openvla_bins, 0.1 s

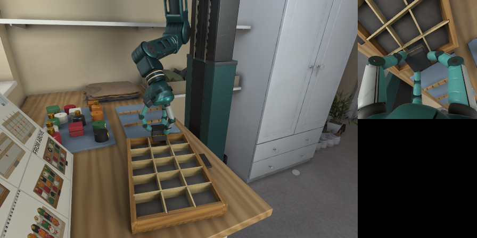R -67 27 711, -3 91 42, -70 -32 64, 53, tips 0 -35 152, 29 17 152, -31 18 152. Base. Camera 1179, 3 -91 -42

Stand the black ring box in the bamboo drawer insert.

128 133 130 128 128 128 66 128 128 128 128 128 128 128 128 128 128 128 128
